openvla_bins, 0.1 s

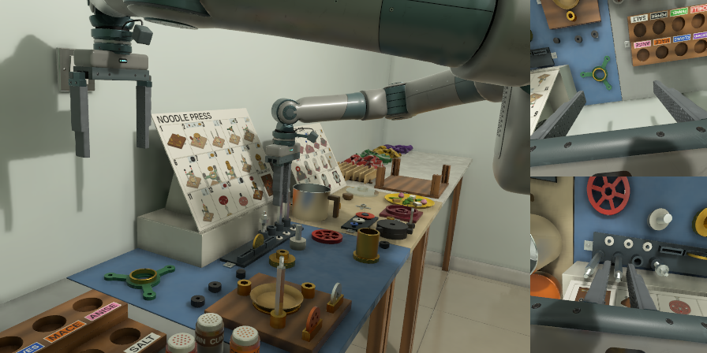R 45 69 1282, -5 97 22, -50 17 -85, 30. L -275 -57 801, -6 97 22, -49 17 -85, 128. Base. Camera 449, 5 -97 -22

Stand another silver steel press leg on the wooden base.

128 128 128 128 128 128 60 128 128 128 128 128 128 255 128 128 128
